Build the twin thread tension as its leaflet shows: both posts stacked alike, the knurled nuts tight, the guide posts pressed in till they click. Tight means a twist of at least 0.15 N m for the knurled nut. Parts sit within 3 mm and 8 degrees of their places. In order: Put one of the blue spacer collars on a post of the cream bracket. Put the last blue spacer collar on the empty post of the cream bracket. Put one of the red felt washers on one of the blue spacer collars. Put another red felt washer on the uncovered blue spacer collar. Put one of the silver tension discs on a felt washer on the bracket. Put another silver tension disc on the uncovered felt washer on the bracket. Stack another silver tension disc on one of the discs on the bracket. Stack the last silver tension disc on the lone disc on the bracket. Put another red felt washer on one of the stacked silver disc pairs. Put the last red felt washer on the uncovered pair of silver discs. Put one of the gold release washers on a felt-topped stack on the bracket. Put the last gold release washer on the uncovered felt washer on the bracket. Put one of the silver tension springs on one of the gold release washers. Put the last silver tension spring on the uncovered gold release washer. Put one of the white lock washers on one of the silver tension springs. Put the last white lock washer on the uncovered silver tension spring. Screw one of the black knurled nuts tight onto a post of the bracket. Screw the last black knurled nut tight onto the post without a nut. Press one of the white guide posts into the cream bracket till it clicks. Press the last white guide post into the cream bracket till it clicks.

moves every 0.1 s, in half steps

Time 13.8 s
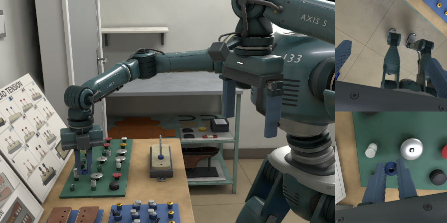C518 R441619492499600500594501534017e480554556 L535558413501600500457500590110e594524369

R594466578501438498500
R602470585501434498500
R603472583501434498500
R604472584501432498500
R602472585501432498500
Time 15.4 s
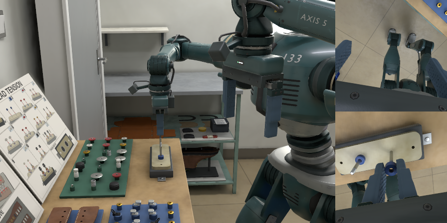C518 R492607533500600500497500600017e509549606 L535558413501600500457501590110e594524369

R500504500
R500510500
R500516500
R500530500
R500542500
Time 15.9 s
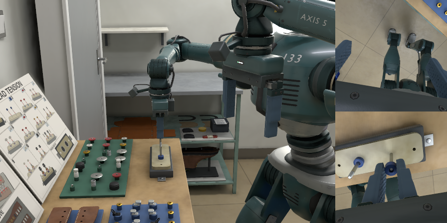C518 R492611533500600500497500600017e509550606 L535558413501600500457501590110e594524369

R500548500e494504494
R500548500e495502497
R500536500
R500524500500500500514
R500510500500500500509
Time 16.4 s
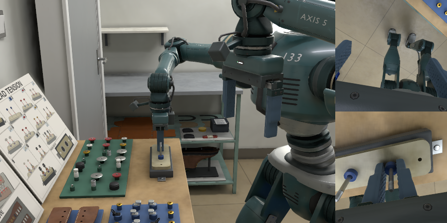C518 R492621533500600500497500600017e507551605 L535558413501600500457501590110e594523369

hold
hold
hold
hold
R487486500
R468474496500500500512
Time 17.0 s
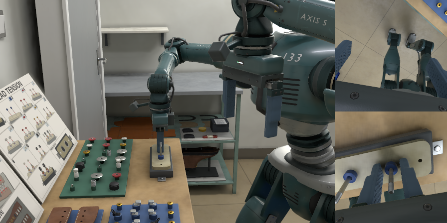C518 R491621533500600500497500600026e507551605 L535558413501600500457501590110e594523369

R441474479
R421482457
R419488424
R429492400e422496405
R437494386e425494391
